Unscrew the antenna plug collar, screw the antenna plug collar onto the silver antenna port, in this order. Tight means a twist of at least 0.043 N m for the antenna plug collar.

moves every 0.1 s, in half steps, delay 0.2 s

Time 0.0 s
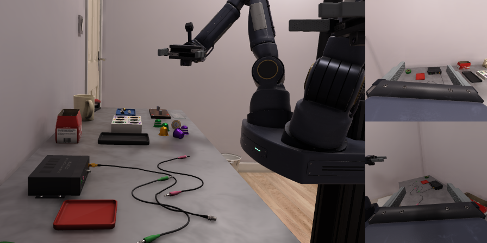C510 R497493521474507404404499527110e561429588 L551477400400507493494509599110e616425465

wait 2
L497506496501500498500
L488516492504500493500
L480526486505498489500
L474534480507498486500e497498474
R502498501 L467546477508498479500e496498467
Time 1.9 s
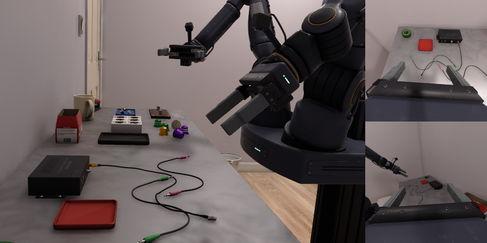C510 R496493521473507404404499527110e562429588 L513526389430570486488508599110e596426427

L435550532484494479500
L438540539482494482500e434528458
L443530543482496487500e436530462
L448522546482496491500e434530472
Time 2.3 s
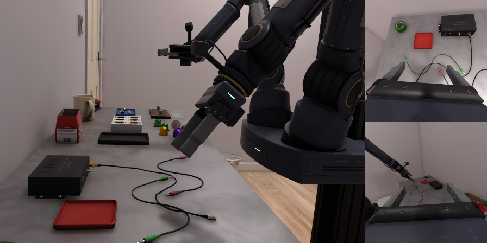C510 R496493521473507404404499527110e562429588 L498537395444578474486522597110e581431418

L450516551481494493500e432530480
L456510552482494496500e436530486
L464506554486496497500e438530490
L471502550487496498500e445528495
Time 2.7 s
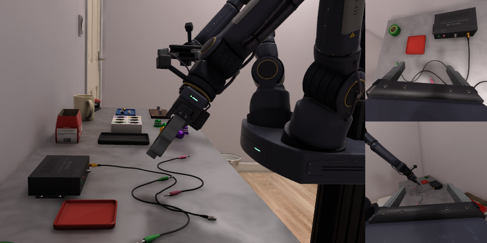C510 R496493521473507404404499527110e562429588 L488541404449578463484533593110e571436414

L477500547487494500500e447526498
L481498544488496501500e455524500
L486496538493498501500e463520502
L491496531493498501500e470518501
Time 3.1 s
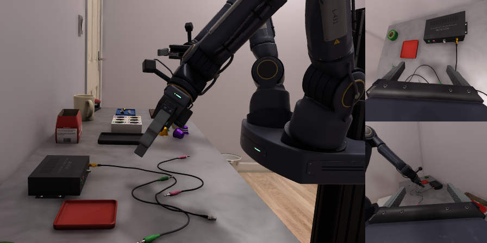C510 R496493521473507404404499527110e562429588 L482542415451574454482543589110e558442412

L494494526495498502500e475514501
L496496518497498501500e483510503
L498498508e490506502
hold
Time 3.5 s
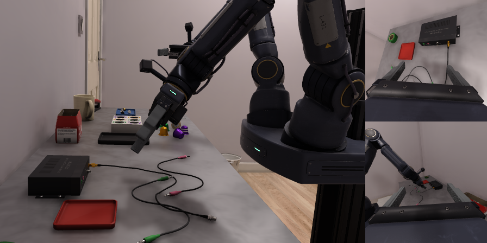C510 R496492521474507404404499526110e562429588 L480541421452572450480546586110e552445413

R503498499
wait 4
L504498500
hold
hold
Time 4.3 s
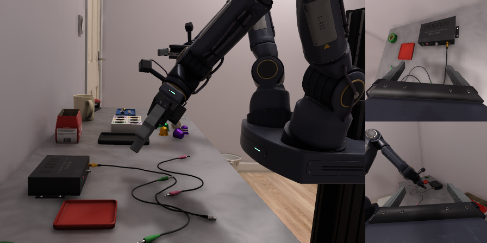C510 R496493521474507404404499526110e562429588 L480541422452572450480547586110e551446413

L499498502498498499460
L487502509492496494460
L474508516486494488460
L461516525479492483500
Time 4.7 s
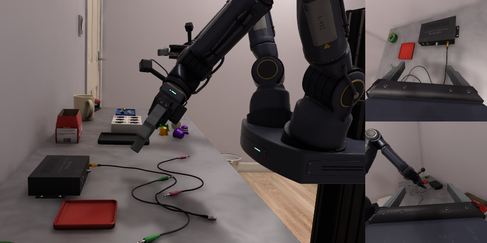C510 R496493521474507404404499526110e562429588 L480541422452572449479547586110e551446413

L454518531475490479460
L454520531474490476460
L452524530474490476460
L454526526473490478460
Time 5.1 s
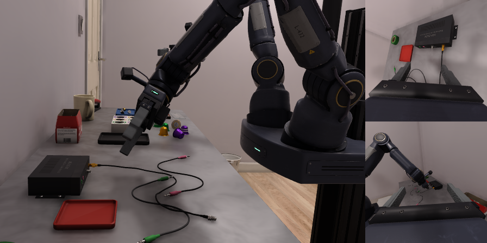C510 R496493521473507404404499527110e562429588 L472544427464569437481561577073e536454421

L457526523475490479471
L464524518479492483500
L477518511486494488500
L489508504
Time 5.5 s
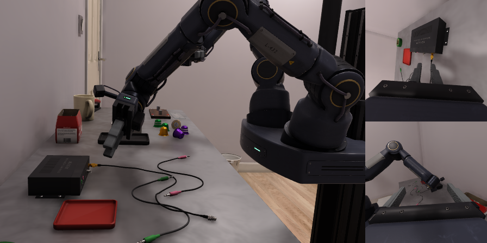C510 R496493521473507404404499527110e562429588 L461550432481560422489577562016e519468436

L497502501498500499500
hold
hold
L500506491
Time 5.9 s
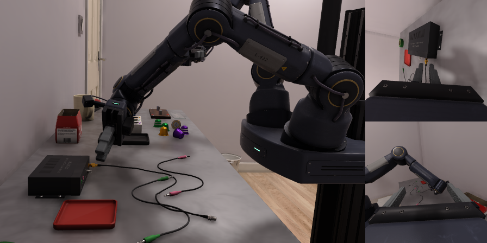C510 R496493521473507404404499527110e562429588 L458553434487556418491582557015e515474442

L498512481
L499514475500502500500
L498512477
L501510480
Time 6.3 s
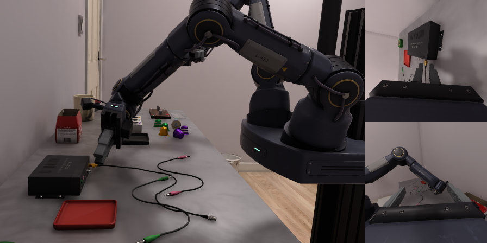C510 R496493521474507404404499527110e562429588 L457554432487556418491582557015e515475441

L500508487
L501504494
hold
hold
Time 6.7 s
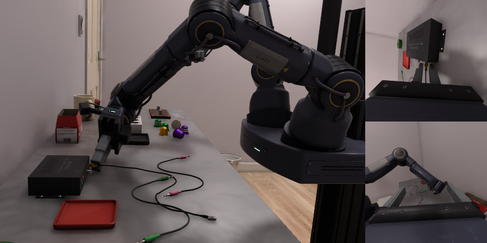C510 R496493521474507404404499526110e562429588 L457557428486556418492582557015e515476439

L501498498500500500485
hold
hold
hold
hold
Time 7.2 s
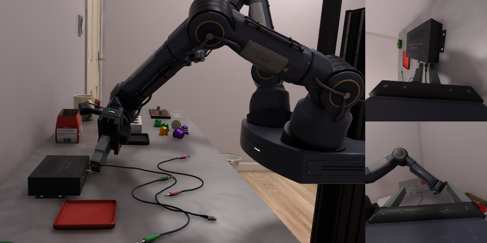C510 R496493521474507404404499526110e562429588 L457557428486556418492582557009e515476439

hold
L503500499512500504500
L503500499533500505500
L503502499559500507500
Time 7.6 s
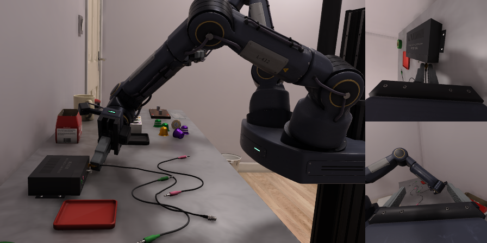C510 R496493521474507404404499526110e562429588 L457557428486556418492582557008e515476439

L504504502581500511500e566468381
L504504504596500514500
L504504504603500513500
L505504507607500513500e593552361
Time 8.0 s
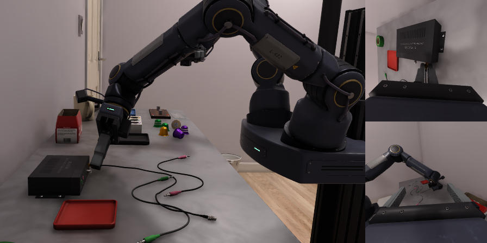C510 R496493521474507404404499526110e562429588 L457557428482583447488552585008e524469421

L505502507605498514500e589598370
L505500507603498513500e581630391
L505500507598500513500e566650421
L504498504583500512500e548646452
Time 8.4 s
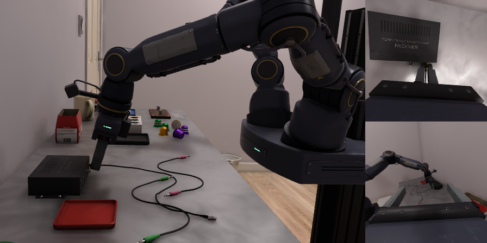C510 R496493521474507404404499526110e562429588 L457557429471594519487477596007e544479392

L505498503563500509500
L506498501540500504500
L506498501520500501500
L506498501504500500500
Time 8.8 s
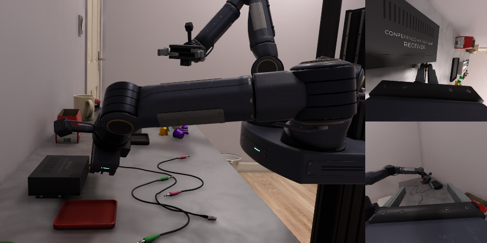C510 R496492521474507404404499526110e562429588 L457557430464563569491424564007e555508381

hold
hold
L507498499
L502498501500500500500
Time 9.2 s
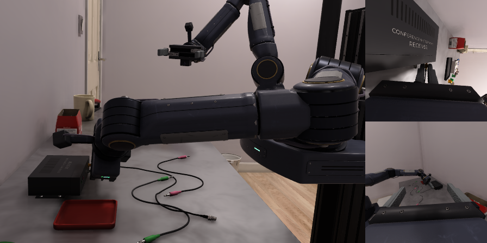C510 R496493521474507404404499526110e562429588 L457557430462556574492419558007e556512380

hold
hold
hold
hold
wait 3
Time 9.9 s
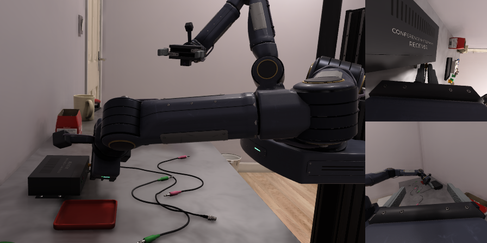C510 R496493521474507404404499527110e562429588 L457557430462556574492419558007e556512380

L502498501500500500514
L502498501500500500507
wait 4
L502500501496500500500
L502500501476502495500
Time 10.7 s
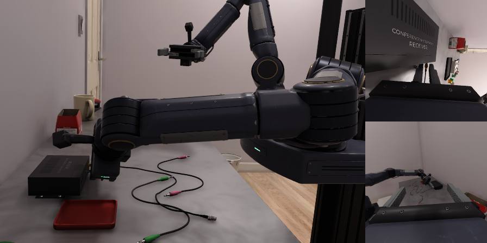C510 R496493521474507404404499527110e562429588 L457557430462556574492419558014e556512380

L504500500453502492500
L504500500426502488500
L503502499407500485500
L501498498395500486500
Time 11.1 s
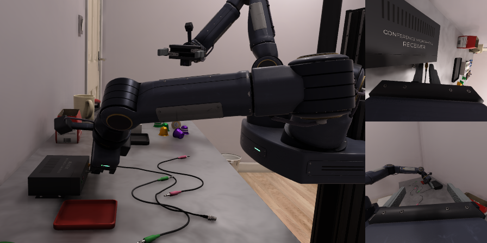C510 R496493521474507404404499527110e562429588 L457557430466573559489435575014e554503381

L503498495394500485500
L504496493394500485500e408424635
L501494494394500485500e403470642
L500494496397500487500
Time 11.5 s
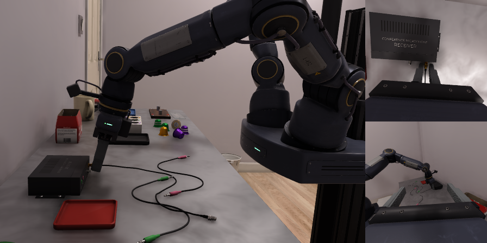C510 R496493521474507404404499527110e562429588 L457558429476597492486505599014e539472400

L502492496405500489500
L503494499425500490500
L504496502444498492500
L504500500470498497500
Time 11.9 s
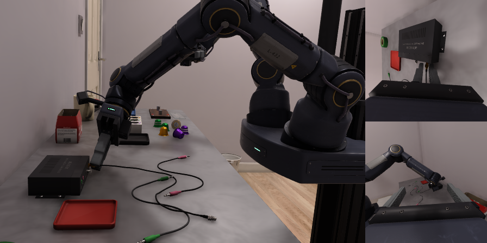C510 R496493521473507404404499527110e562429588 L457557428483569430490570571014e521470428

L502502501490500497500
L503500499
hold
L503500499500500500486
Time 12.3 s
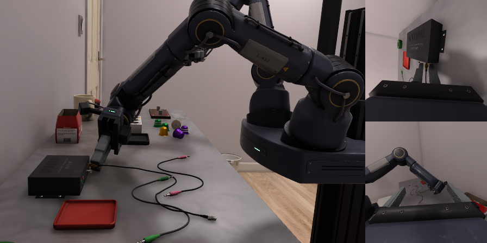C510 R496493521473507404404499527110e562429588 L457556428486555418492582557014e515475439

hold
hold
hold
hold
hold
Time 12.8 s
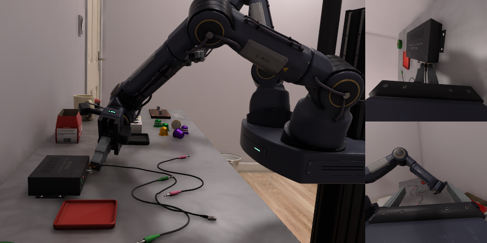C510 R496493521474507404404499527110e562429588 L457557428486555418492582557007e515476439

L502498501506500501500
L502500501525500503500
L502502501547500508500
L504504502572500511500
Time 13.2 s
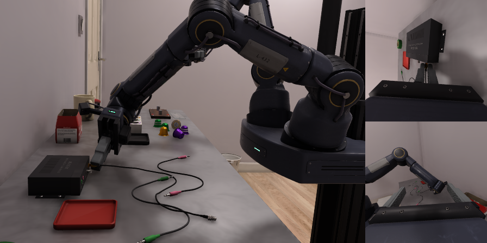C510 R496493521474507404404499527110e562429588 L457557428486557419492581558007e515475439

L504504502592500512500
L504506504603500513500
L504504504605500514500e593536357
L505504507605500514500
